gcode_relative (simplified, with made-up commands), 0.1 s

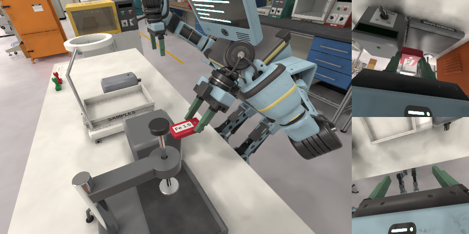R 497 -147 267, 0 0 -100, 0 -100 0, 110. L 573 346 203, 62 0 -78, 1 100 0, 49. Camera 763 709 537, -28 -74 -61, -91 41 -7

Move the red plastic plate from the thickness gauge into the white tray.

T1 G91 G1 X-0.5 Y-13.5 Z-3.7
T2 G91 G1 X5.9 Y-21.5 Z2.3 A0.0 B0.0 C0.0 S41.4
